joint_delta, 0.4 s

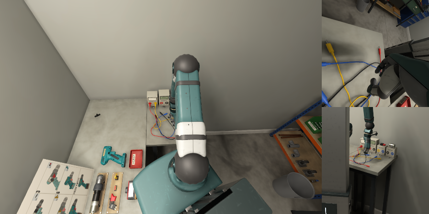R joints 27 57 106 35 136, 426 -172 81, 33 30 -89, -91 -16 -39, 9, tips 17 30 106, 18 64 108, 6 43 74. Torso joints 886. Base. Camera 6 138 950, 53 -28 -80, -47 -88 0

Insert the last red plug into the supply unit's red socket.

R581577476648622501t500500500i500500500m500500500 B500500500
